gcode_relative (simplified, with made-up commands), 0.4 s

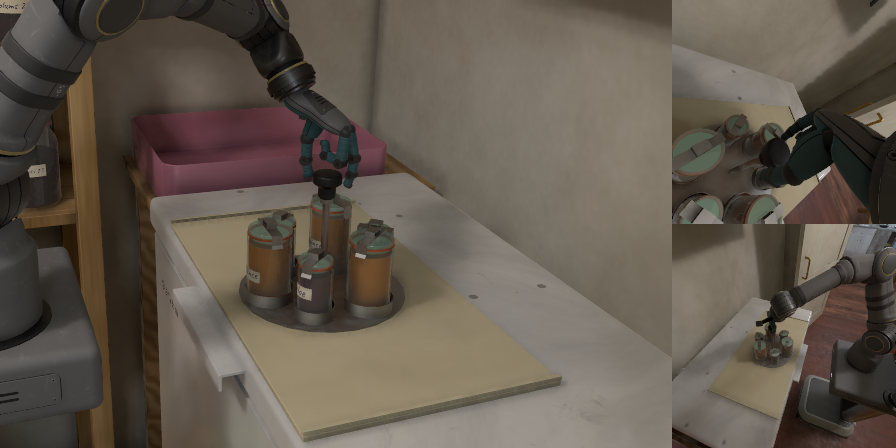R 500 57 181, 0 0 -100, 60 -80 0, 32, tips 12 9 105, 13 70 106, 6 37 57. Base. Camera 71 -927 562, 38 84 -39, 92 -39 5

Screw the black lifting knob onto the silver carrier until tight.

G91 G1 X-0.5 Y0.1 Z-1.0 A-0.2 B0.3 C41.2 S32.3
M100 (thumb) -0.1 1.1 0.1
M100 (middle) -1.0 -1.3 4.1
